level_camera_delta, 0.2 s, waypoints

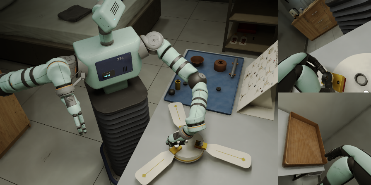R -283 707 636, 0 100 0, 37 0 -93, 81, tips 13 -10 103, 18 89 104, 3 90 105. L 77 1038 746, 11 99 8, 99 -11 1, 11, tips 14 -22 91, 15 -54 92, 6 -38 52. Base. Camera 1938, -6 67 74, 100 10 0

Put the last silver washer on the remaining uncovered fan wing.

R500500500 L499502499500500500489t500493497i501507497m500500500 B500500500
